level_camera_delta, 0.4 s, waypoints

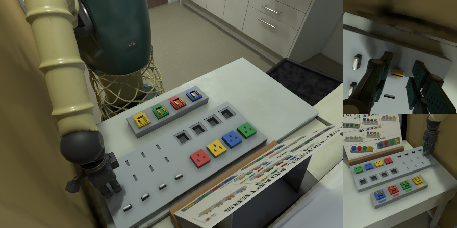R -209 628 248, -1 100 0, -52 -1 85, 34. Camera 705, -3 77 63, 100 4 0

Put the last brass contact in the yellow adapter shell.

R500519499500499500500
